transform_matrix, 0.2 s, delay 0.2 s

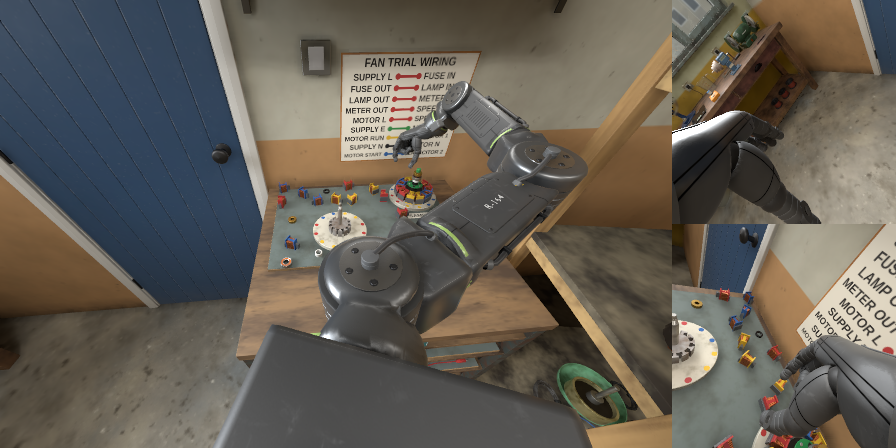R 42 -744 1069, 8 14 -99, 84 -54 -1, 24, tips 13 14 105, 13 65 105, 5 36 62, -8 33 55, -18 33 50. L 504 262 1066, 0 0 -100, -100 0 0, 81, tips 13 10 103, 18 -89 104, 3 -90 105, -11 -90 102, -24 -88 86. Base. Head -75 43. Camera 72 -81 1407, 19 -71 -68, -97 -26 0
right matrix: 0.530 0.844 0.078 0.042 0.834 -0.536 0.135 -0.744 0.156 -0.007 -0.988 1.069; gripper: 0.024; thumb: 0.013 0.014 0.105; index: 0.013 0.065 0.105; middle: 0.005 0.036 0.062; ring: -0.008 0.033 0.055; little: -0.018 0.033 0.050
left matrix: 0.001 -1.000 -0.001 0.504 -1.000 -0.001 0.001 0.262 -0.001 0.001 -1.000 1.066; gripper: 0.081; thumb: 0.013 0.010 0.103; index: 0.018 -0.089 0.104; middle: 0.003 -0.090 0.105; ring: -0.011 -0.090 0.102; little: -0.024 -0.088 0.086
base: 0.000 0.000 0.000
head: -1.310 0.751

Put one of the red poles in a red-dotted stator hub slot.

right matrix: 0.280 0.960 0.012 0.031 0.959 -0.280 0.044 -0.739 0.046 -0.001 -0.999 1.038; middle: 0.005 0.036 0.063; little: -0.017 0.033 0.051
left matrix: 0.000 -1.000 0.000 0.503 -1.000 0.000 0.000 0.262 0.000 0.000 -1.000 1.066
head: -1.308 0.751
